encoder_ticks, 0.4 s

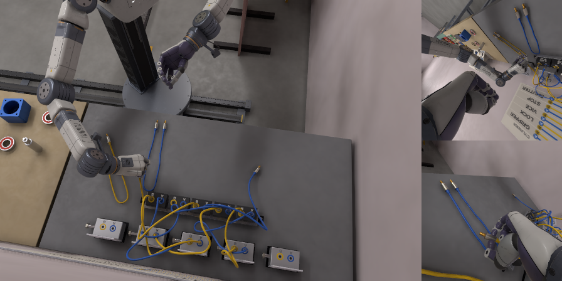R joints 40 58 -22 63 94 -82 -71, 566 -492 63, 5 1 -100, 53 85 3, 1, tips 18 35 105, 18 57 108, 7 45 63, -10 43 56, -22 42 51. L joints 102 10 -99 86 -22 18 5, 539 -250 332, 54 -84 4, 72 48 50, 0, tips 14 -46 122, 22 -51 126, 4 -49 125, -13 -51 122, -28 -53 109. Torso joints 707. Base. Camera 1007 -571 1184, -26 28 -92, 75 67 -1
2505,2704,1794,2763,3116,1118,1245,1,18,35,105,18,57,108,7,45,63,-10,43,56,-22,42,51,3203,2159,920,3031,1796,2251,2103,0,14,-46,122,22,-51,126,4,-49,125,-13,-51,122,-28,-53,109,707,0,0,2048

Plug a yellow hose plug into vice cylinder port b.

2500,2804,1829,2879,3188,1059,1329,1,20,48,98,22,42,99,7,45,62,-11,43,56,-22,42,51,3203,2159,919,3031,1795,2251,2103,1,19,-68,111,19,-35,119,5,-44,122,-13,-52,122,-27,-53,109,707,0,0,2048
